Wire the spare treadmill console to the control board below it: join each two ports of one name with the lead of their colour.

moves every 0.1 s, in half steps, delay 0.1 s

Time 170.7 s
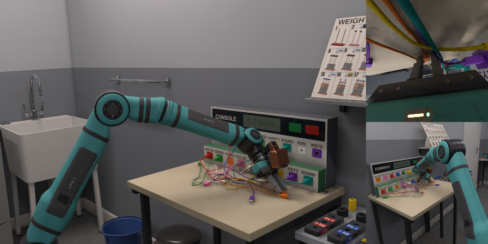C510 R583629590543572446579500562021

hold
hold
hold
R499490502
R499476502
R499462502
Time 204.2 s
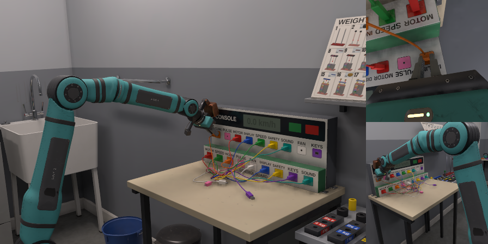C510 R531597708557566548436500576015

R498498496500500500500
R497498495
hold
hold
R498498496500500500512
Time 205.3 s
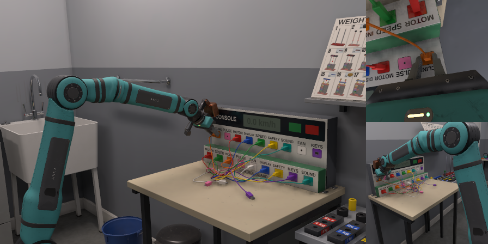C510 R531597707557566548435500576027

R468466473500502500500
R451458456500506500500
R429462435500516500500
R417476418499526502500
R424494402498540503500
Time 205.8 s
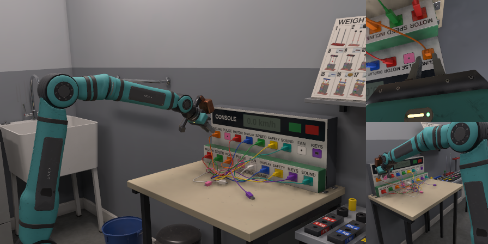C510 R524592701559566546438500579027

R444506390496550505500
R478518379496560509500
R508526372496566512500
R531532368496570514500
R545534367496572513500
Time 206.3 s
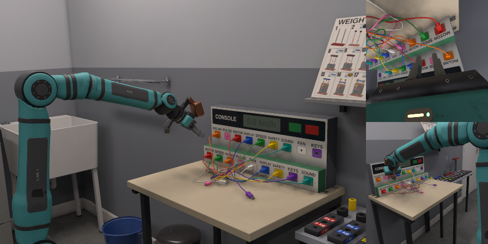C510 R514593678568570523469499595027

R551534370497574512500
R553534369499574510500
R555534370498574506500
R555534370498574502500
R553532372495574497500
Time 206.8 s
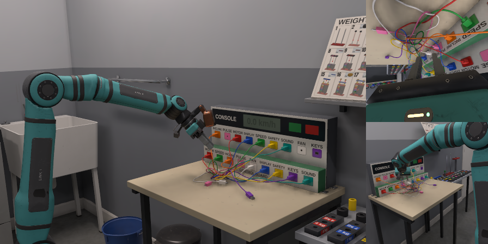C510 R524601651564576487521499598027

R553532371494574494500
R550532372491574491500
R550532371490574490500
R548532373490574490500
R547532373489572491500
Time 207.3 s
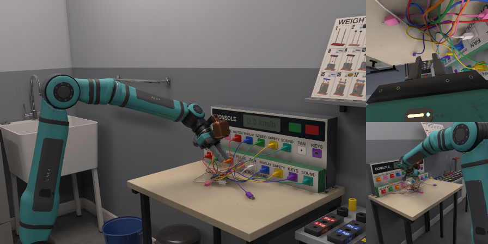C510 R535608625551572454567500574027

R549534372491566495500
R549534373492558497500
R547532384496544500500
R541530400497530501500
R532520425497516501500
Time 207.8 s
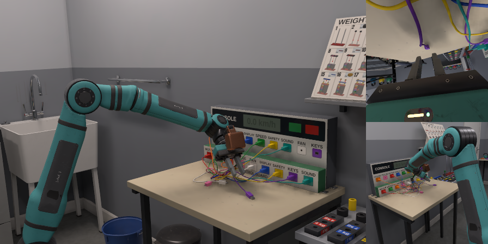C510 R545615599528568432593499537027

R523514449498508499500
R511504472
hold
hold
hold
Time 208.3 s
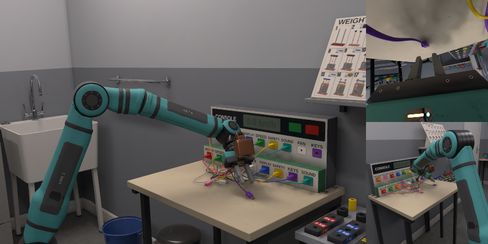C510 R550618588522567429595500530027

hold
hold
R497498501
R499498504
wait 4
R500504494504496501500
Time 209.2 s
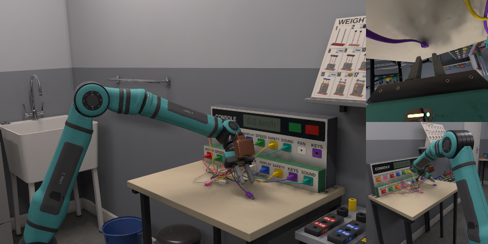C510 R550619589522567429595500530027

R502510488510490503500
R504524482522480509500
R505532480530472512500
R504538482528476510500
R503538488517484507500
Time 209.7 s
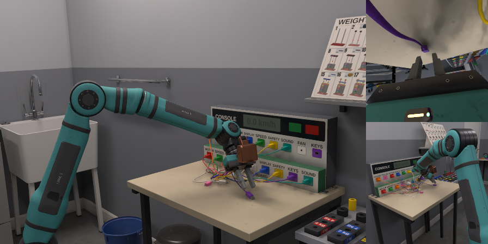C510 R551623586526576441591501541027

R501530494
R500520500502498501473
hold
hold
hold
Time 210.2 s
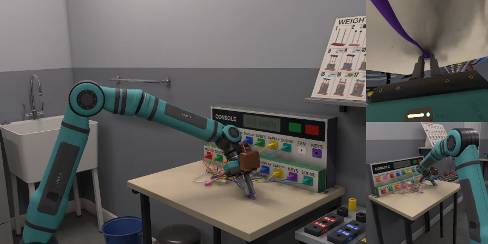C510 R552628585527580446589500545015

R497498501
R497486501
R497472501
R496456498
R496450498
R498462499
hold
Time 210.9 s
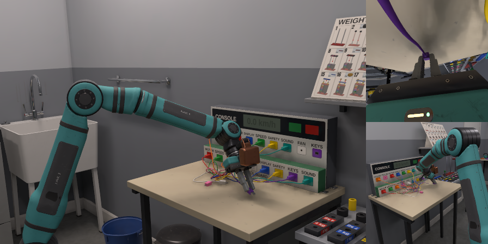C510 R552623585527580446589500545015

hold
hold
R505490498500498500500
R513482496500494500500
R526472493498482499500
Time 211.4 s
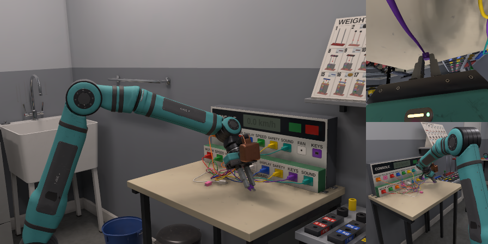C510 R552620584527580446589500546015

R537466490497468496500
R546460491497452496500
R551460494499440497500
R554460497500434497500
R554462499498432496500
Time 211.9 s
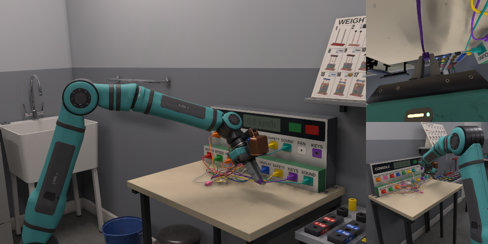C510 R561614583542579455572501569015

R557462502496430493500
R556462507495430486500
R556464510494432483500
R556466515494434478500
R553470517496438478500
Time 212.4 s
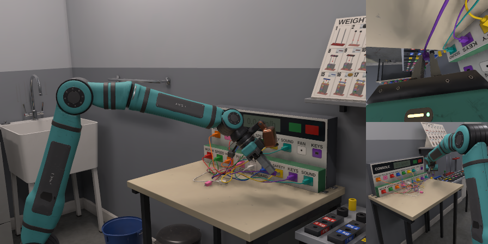C510 R573606584564574479530500595015

R550474518498444478500
R547476516499454482500
R548476518501464486500
R544480517500476492500
R538484515
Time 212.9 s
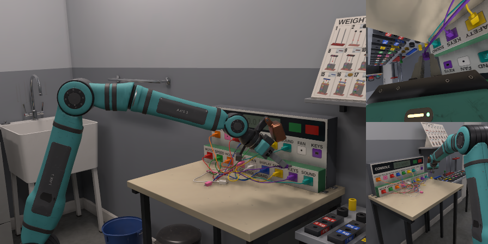C510 R584602587576565503495500600015

R527488510
R517492507
hold
R502494502
hold
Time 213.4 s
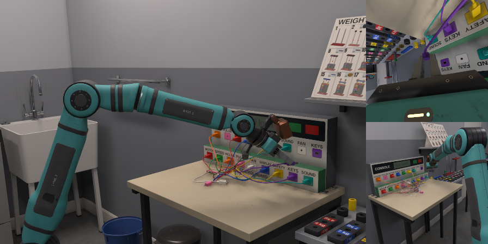C510 R589600589576565506492500600015

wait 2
R506494500500498500500
R514492499500494500500
R524488498500488500500
R530486499500480500500
R538484502500468500500
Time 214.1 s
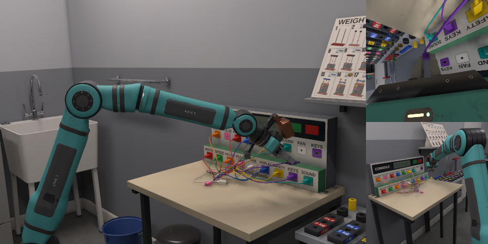C510 R592600589576565508489500599015

R546484506500456500500
R552484518502444498500
R556486531502438499500
R556488545501436498500
R553492553501442498500
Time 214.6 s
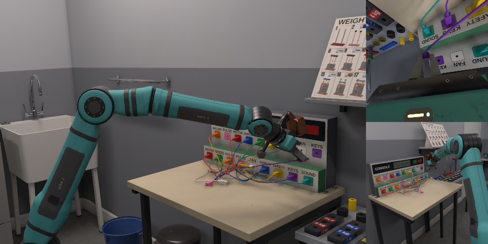C510 R602597591569565531459500591015

R544496548501460498500
R534496538
R522496524501492498500
R511496514
R505496507
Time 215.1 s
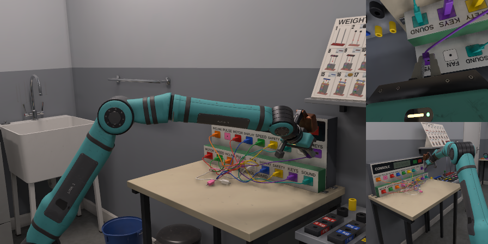C510 R611597600559565548436500577015

hold
hold
R499498502
hold
hold
R502496507
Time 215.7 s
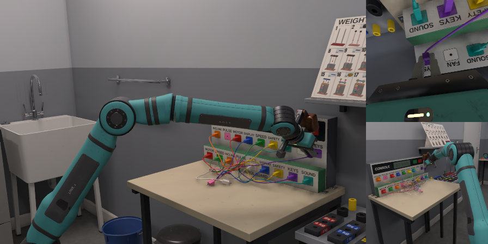C510 R612597600559565549436500577015

R508496512500498500500
R511496515
R514498514
R514496514
R515496516
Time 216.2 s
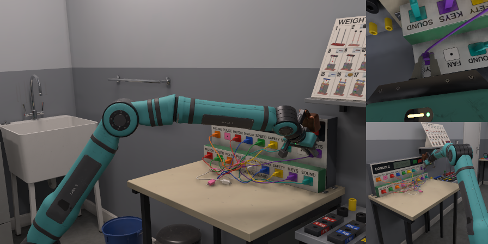C510 R614597602558565549435500576015

R517498517503500497500
R519500518504500495500
R517500517
R515500513
R505498507
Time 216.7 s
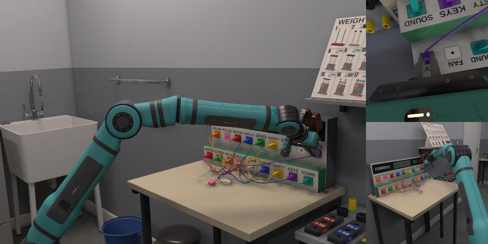C510 R616597604558565550435500576015

R497496500501500498500
R496496499500500500500
R496496499500500500500
hold
hold
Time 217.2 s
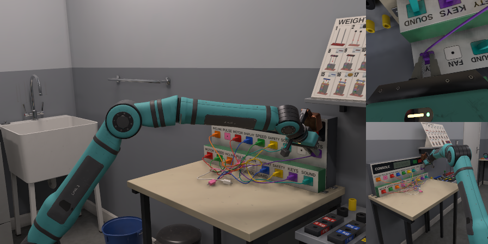C510 R616597604558565549436500576015

R496496502500500500512
hold
hold
hold
hold
R491490495
